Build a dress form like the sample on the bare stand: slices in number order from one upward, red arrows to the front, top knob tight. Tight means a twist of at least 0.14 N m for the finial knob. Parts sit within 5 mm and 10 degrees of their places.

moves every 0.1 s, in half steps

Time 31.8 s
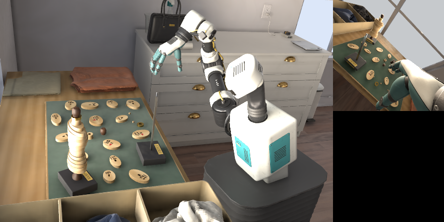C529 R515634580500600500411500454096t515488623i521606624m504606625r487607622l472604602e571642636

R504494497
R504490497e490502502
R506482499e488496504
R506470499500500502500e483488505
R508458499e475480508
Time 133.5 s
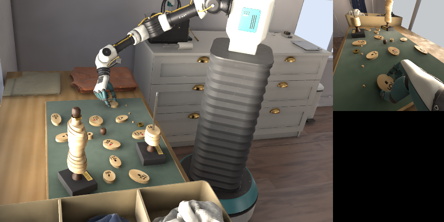C529 R454701627547586481462500408028t515515624i516573625m507544566r490540558l478540553e499620695

R507446481500502500500
R515426460t503526495m500501498r500501499l500501499
R525420431500504500500
R536424407500504500500
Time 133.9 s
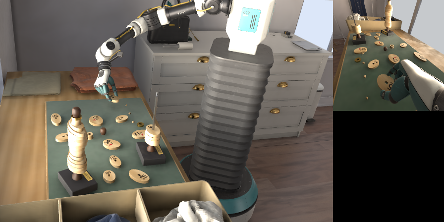C529 R456689619546586480461500408029t515515624i516573625m507544563r490541557l478541552e495611699

R543428395500506500500r499501499
R545428392500508500500
R545424399500510500500
R549418404500512500500
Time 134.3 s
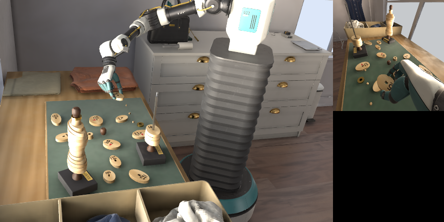C529 R464675599546586478457500410029t515515624i516573625m507545563r490542556l478542551e495613695

R552412410499514502500
R555410414499516502500
R554408416500516500500
R553408417500518500500t504527494i502474492r500501500
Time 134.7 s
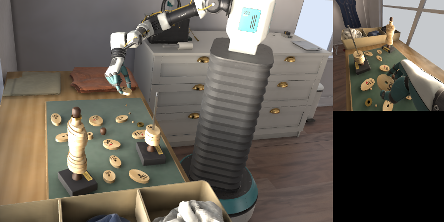C529 R473658581543587474448500414029t515515624i516572625m507545563r490542556l478542551e498620689

R555410414500518500500
R558414413500520500500
R561418408500522500500
R560426405500524500500t502524496i504477494l500500499
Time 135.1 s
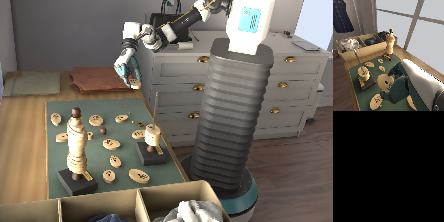C529 R483642563539586468437500422029t517515624i514572625m507545563r490543556l478542551e507632667

R560432401500524500500t502527494i504474492
R559440400499526502500
R554452411499522502500
R545466429501516503500t501527494
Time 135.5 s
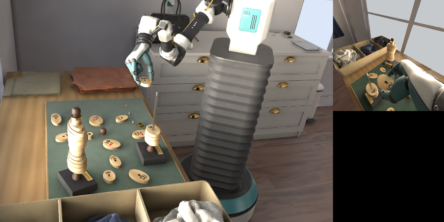C529 R493630543534586462425500434029t517515624i514572625m507545563r490543556l478542551e526635637

R529478457502508501500t501523496i504478494
R514488481t500515498i503485497m500501499r500500499
Rt500512499i502488498
R501498503t500513498i502487497
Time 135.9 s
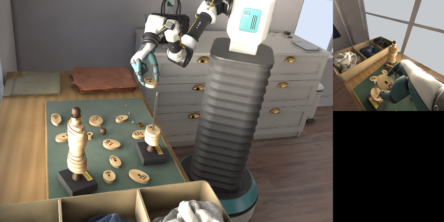C529 R496628537532587462423501436030t516514624i515573625m507545562r490543556l478542550e532632630

Rt501517498i502484497
Rt501520497i502481496m500500501
Rt501522496i502479494
Rt501526495i503475493
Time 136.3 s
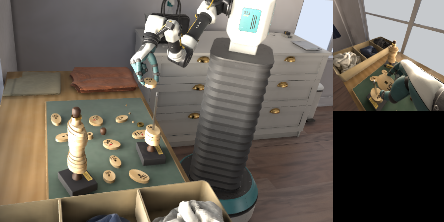C529 R496628537532586462423500436030t516514624i515573626m507546563r490543555l478542550e532632630

Rt502527494i504474492
hold
Rt502527494
hold
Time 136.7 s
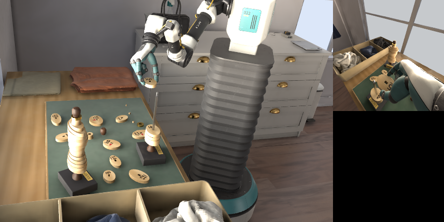C529 R496628537532586461423500436029t516515624i516572625m507546563r490543555l478542550e532632630

hold
R516496486
R528496473500498500500
R540496461
R539498463t501519497i501481495m500500499
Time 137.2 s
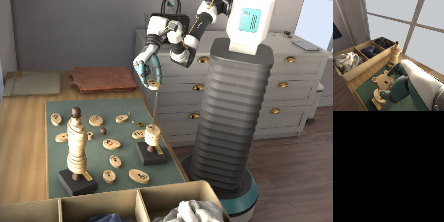C529 R499628533533586462423501436029t516515624i516572625m507546563r490543555l478542550e536631626

R527498474499500502500t501512499i501488498
R514500488
R504502498
R502502501
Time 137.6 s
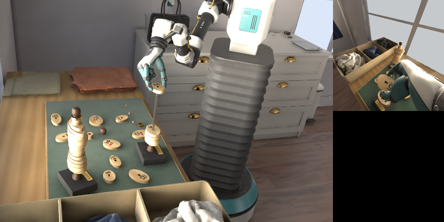C529 R503629528532587462423500436030t516514625i515573626m507546562r490543555l478542550e540630623

Rt501515498i501485497m500500501
Rt501518497i502482495
Rt501521496i502480494
Rt502523496i503477494
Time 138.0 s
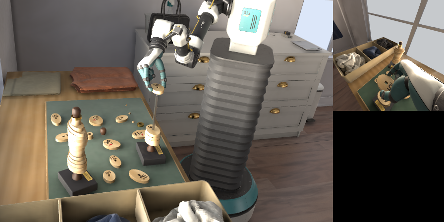C529 R503629528532587461423500436030t516514625i515572625m507546563r490543555l478542550e540630623

R503496502t502526495i503476493
R503498502t502527494i504475492
R503500502
R503502502
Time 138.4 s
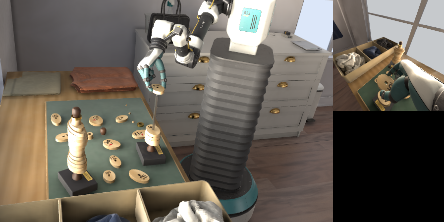C529 R503630528532587461423500436029t516515624i516572625m507546563r490543555l478542550e540631623

R503502502
R503502502
R503502502
R503502502
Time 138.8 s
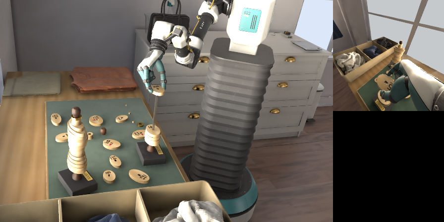C529 R503631528532587462423500436029t515515624i517572625m507546563r490543555l478542550e540631624

R503504502
R503504502
R503506502
R502504501
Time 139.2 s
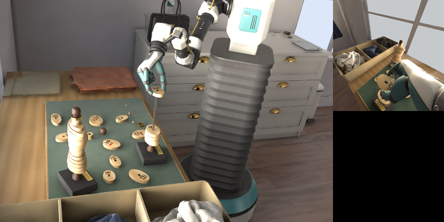C529 R503633528532587462423500436029t515515624i517572625m507546563r490543555l478542550e540632624

hold
R503498502
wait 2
Rt504526494i502474492
hold
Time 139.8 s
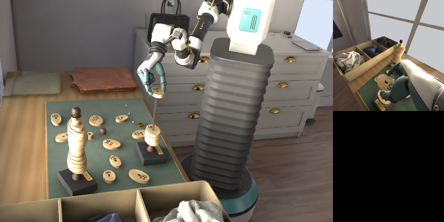C529 R503633528532587461423500436029t516515624i516572625m507546563r490543555l478542550e540632625

hold
R503498502500504500500
R502502504500506500500
R503506502
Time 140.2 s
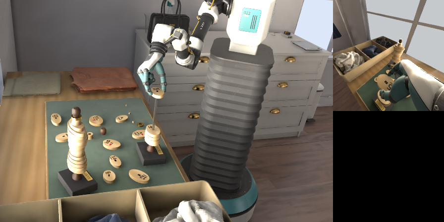C529 R503634528531586461422500437029t517515624i515572625m507546563r490543555l478542550e541633625

R503512502t501526495
R503522502
R503536502
R503556502t501523496i503477494
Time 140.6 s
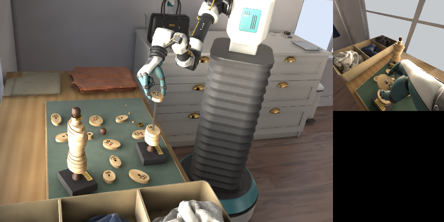C529 R503638528531587461422500438029t517515624i515572625m507546563r490543555l478542550e541634626

R503576502t501525495i503475493
R503592502t501527494i503474492
R503600502
R503594502
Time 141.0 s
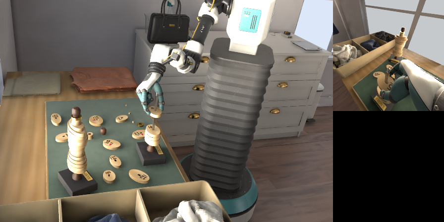C529 R503653528531587461422500438029t516515624i514573625m507546563r490543555l478542550e543640631

R502582504
R502560504
R503538502
R503518502
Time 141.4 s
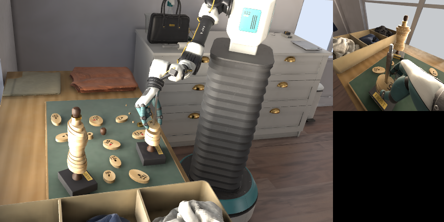C529 R503668528531586461422500438029t516515624i514573625m507546563r490543555l478542550e545642633

R503506502
R503500502
hold
hold
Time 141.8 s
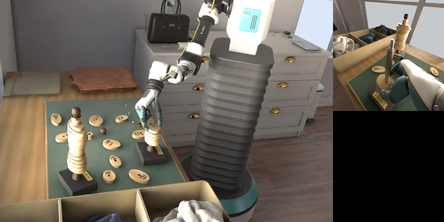C529 R503670528531586461422500438029t516515624i514573625m507546563r490543555l478542550e545643633

hold
Rt500513498i502486497
Rt500499500i500499500
Rt500498500i500502500
Rt500496500i500504500
Rt500491500i500511500m500499503r500499502l500499501
R499492506t500485500i501520500m500499505r500498506l500499503
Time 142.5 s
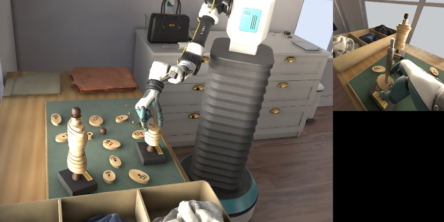C529 R503671529531587461422500438036t516511624i514578625m507545563r490543556l478541550e545643633

R486476527502506501500t500490500i501515500m500500506r500499504l501498506
R471458552503512502500i501507500m500500506r500498504l501499504
R459444578506520506500t499500500m500500505r500499505
R453440593508526507500m500499504l500500502
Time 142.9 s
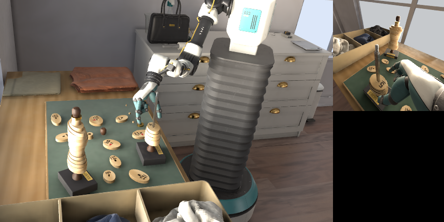C529 R498664537527588460417500443053t516501624i515593626m507545571r490540562l478540555e542645639

R440438590510530506500m500499503r500500504
R426438579511530505500
R410440563510530503500l501500502
R401442555510530503500r500500501
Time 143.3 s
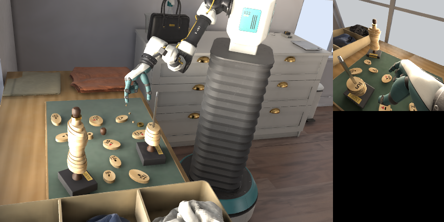C529 R487655552518591462409500459052t515501624i515593626m507544574r490540565l478540557e533645647

R401442552510532503500
R403444556510532503500l500500501
R409446561510532503500
R417450564510530503500
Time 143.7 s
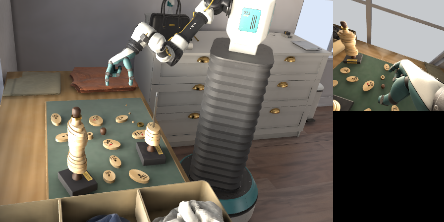C529 R467644563508593464402500479052t515501624i515593626m507544574r490540566l478539559e520638649

R433458555506522501500
R451468543503514502500
R475482522502506501500
hold
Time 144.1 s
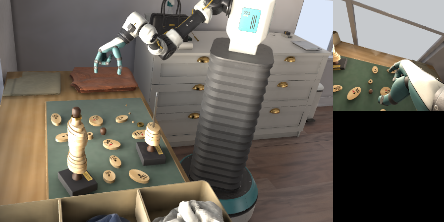C529 R455637574502594467400500493052t515501624i515593626m507544574r490540566l478539559e513633652

hold
R504496500
hold
B501501500
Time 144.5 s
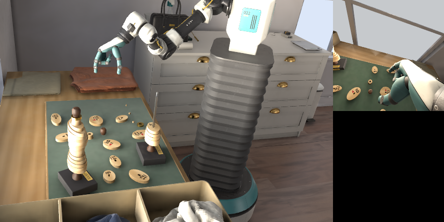C529 R454637574502595468400500493052t515501624i515593626m507544574r490540566l478539559e513632652

B505503500
B512507500
B519511500
B525515500
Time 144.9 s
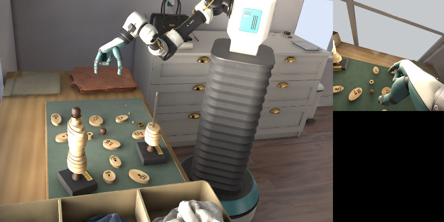C529 R455637570502594467400500493052t515501624i515593626m507544574r490540566l478539559e515633648

B530518500
R502498497 B535521500
B540524500
B544527500
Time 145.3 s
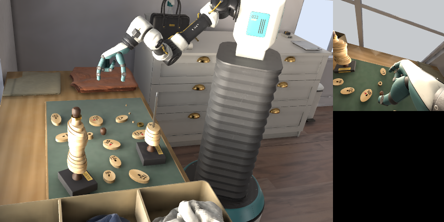C529 R460637554502594467400500493052t515501624i515593626m507544574r490540566l478539559e520633632

B546528500
B549529500
B552531500
B552531501
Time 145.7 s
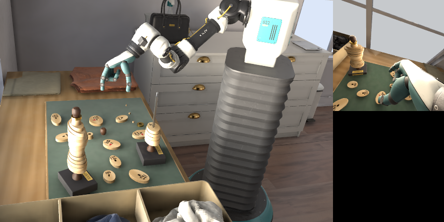C529 R467637531502595467400500493052t515501624i515593626m507544574r490540566l478539559e526633609

B551531501
B550530500
B549529500
B546527500
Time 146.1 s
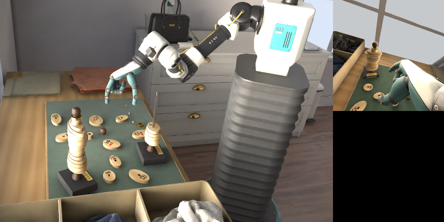C529 R474637510502595468400500493052t515501624i515593626m507544574r490540566l478539559e533632586

B543526500
B539524500
B534521500
B529517500
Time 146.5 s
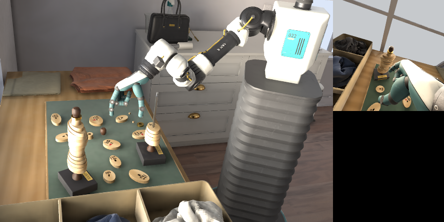C529 R481637489502595468400500493052t515501624i515593626m507544574r490540566l478539559e539632568

B524514500
B517510500
B511506500
hold
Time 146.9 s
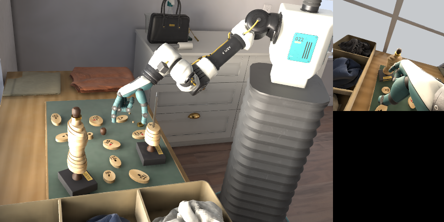C529 R483637480502595468400500493052t515501624i515593626m507544574r490540566l478539559e541632560

hold
hold
hold
hold
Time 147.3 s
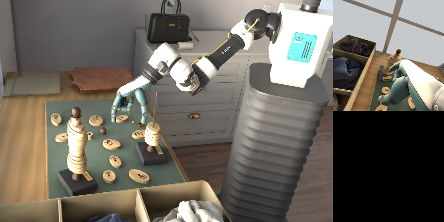C529 R483637481502595467400500493052t515501624i515593626m507544574r490540566l478539559e542632559

hold
hold
hold
hold
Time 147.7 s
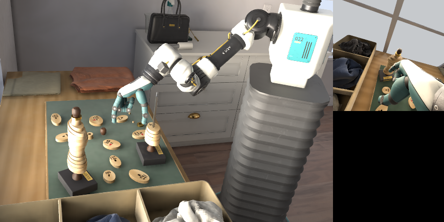C529 R483637480502595468400500493052t515501624i515593626m507544574r490540566l478539559e542632559

E497500
E482497
E456493
E432489
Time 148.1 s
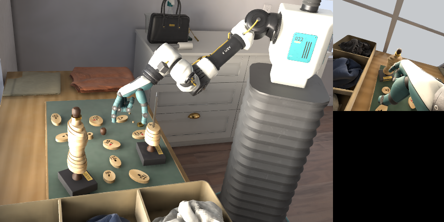C529 R483637480502595468400500493052t515501624i515593626m507544574r490540566l478539559e542632559

E425488
E441490
hold
hold
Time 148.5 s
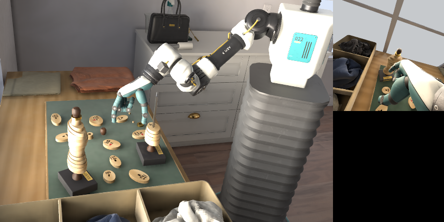C529 R483637480502595468400500493052t515501624i515593626m507544574r490540566l478539559e542632559

hold
hold
hold
hold
R498526510502504500500
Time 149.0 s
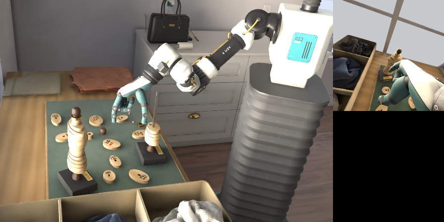C529 R483637480502595467400500493052t515501624i515593626m507544574r490540566l478539559e542632559

R494558519504510501500
R494592529506516501500
R495600534504518501500
R495612534506520501500
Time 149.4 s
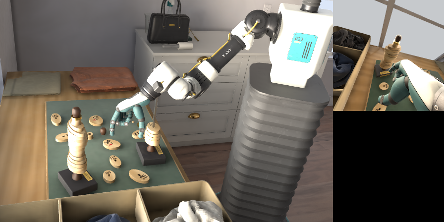C529 R481653485500596470400500502052t515501624i515593626m507544574r490540566l478539559e545638564

R489612530506518501500
R481612523504514499500
R467606520504510501500
R454598515502506500500
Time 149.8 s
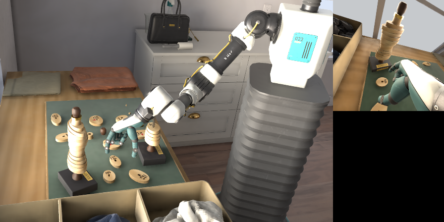C529 R476678491497597474401500512052t515501624i515593626m507544574r490540566l478539559e549642566

R447586511502504500500
R456568507
R472550504
R489524504
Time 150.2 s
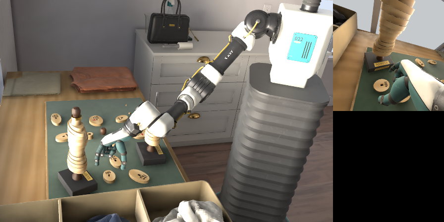C529 R468691492497597475401501514052t515501624i515593626m507544574r490540566l478539559e549641562

hold
R502496502
hold
R502496500
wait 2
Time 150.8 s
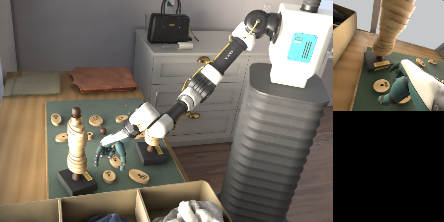C529 R468692492497597475401500514052t515501624i515593626m507544574r490540566l478539559e550641561

hold
R502506498t500505500i500496500
R503516495
R506526493
R506528493t500504500i500496500
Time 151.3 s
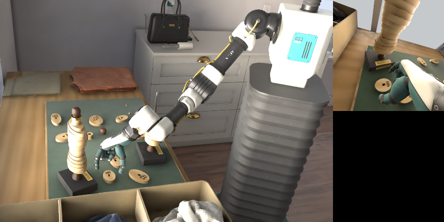C529 R468695491497597475401500514046t515505624i515589626m507544574r490540566l478539559e551640559

R505526497t500504500
R502520498t500504500i500496500
R502512502t500504500i500496500
R502504502t500504500i500496500
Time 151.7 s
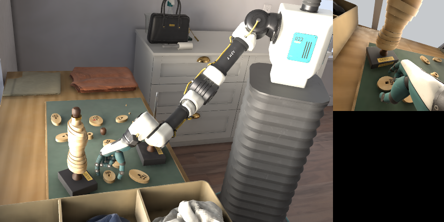C529 R468700490497597475401500514040t515509624i515585626m507544574r490540566l478539559e552640556

Rt500504500i500496500
Rt500504500i500496500
Ri500496500
Rt500503500i500495500
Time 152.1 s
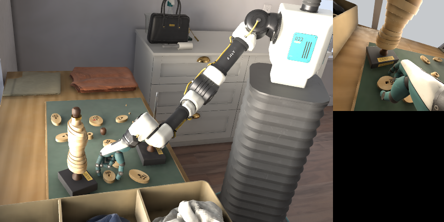C529 R468701490497597475401500514033t515514624i515580626m507544574r490540566l478539559e552640556

Rt500503500i500495500
Rt500504500i500494500
Rt500504500i500494500
Rt501500500i500497500
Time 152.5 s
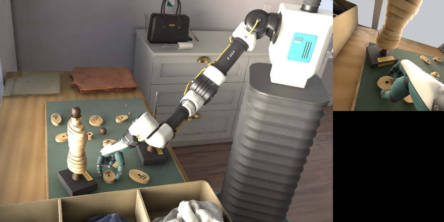C529 R468701490497597475401500514027t515517625i515574626m507544574r490540566l478539559e552640556

Rt501506499i501493498r500500499
Rt501513498i502487497m500500497r500500497l501500498
Rt501519497i502483496
Rm500500497r500500497l501501497
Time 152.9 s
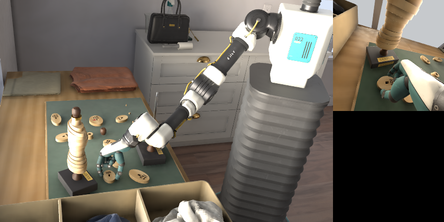C529 R468701490497597475401500514025t515518624i515572625m507544572r490540564l479540558e552640556

Rt501518496i502483496m500500497r500500497
Rm500500497r500500497l501500498
Rm500500497r500500497l500500498
Rm500500497r500500497l500500498
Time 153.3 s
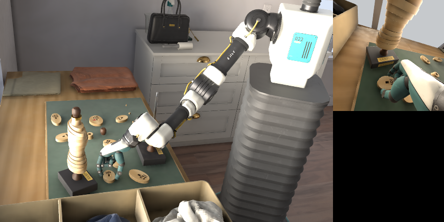C529 R468701490497597475401500514025t515518624i515572625m507544568r490540561l479540555e552640556

hold
R504490501t500517497m500500497r500501497l500501498
R508480502
R520466500
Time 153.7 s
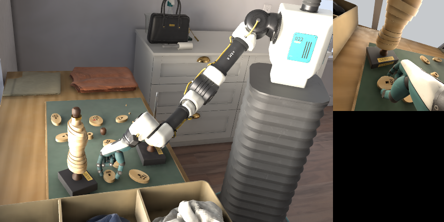C529 R468700490497597475401500514025t515518624i516572625m507544565r490541558l478541553e552640556

R541454499m500501498r500501499l500501498
R566446498
R593440497
R608440502r499501499
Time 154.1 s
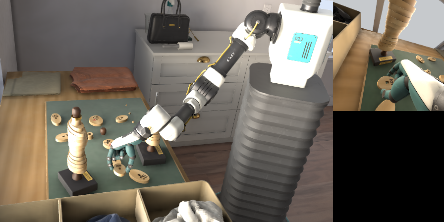C529 R479690489496597475401500514025t515518624i516572625m507545563r490541557l478542551e555646564

R616440510
R614442522500500500500
R612444532
R609446544
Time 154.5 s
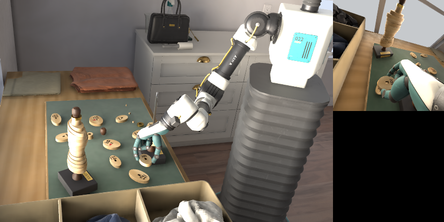C529 R499681491496597474401499514025t515518624i516572625m507545563r490542556l478542551e563653572

R604448557500498498500
R593454573500496498500
R577458588500494498500
R567462598500494500500
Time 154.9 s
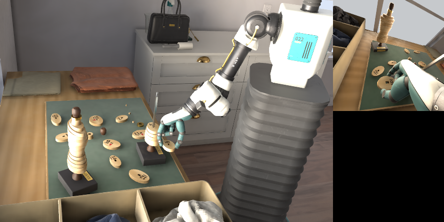C529 R518672502497596474401500512025t515518624i516572625m507545563r490542556l478542551e570658584

R563462599500494500500
R560468582502494500500
R553472558
R538480531
